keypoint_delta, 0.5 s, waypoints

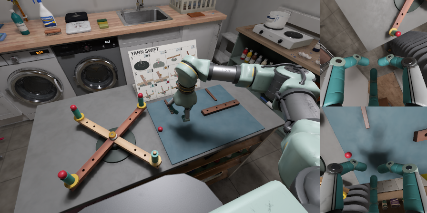R 99 528 438, 0 100 0, 93 -1 -36, 26, tips 0 -26 133, 16 9 130, -16 9 130. L -425 341 137, 0 100 0, 92 0 39, 22, tips 0 19 133, 17 -10 133, -16 -9 133. Base. Head -21 47. Camera 636, 0 73 68, 100 0 0

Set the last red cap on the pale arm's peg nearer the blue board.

R403567487495499502503500498t500503500i504502502m496502502 L500500500503500501495500498t500501500i500500500m500499500 B500500500
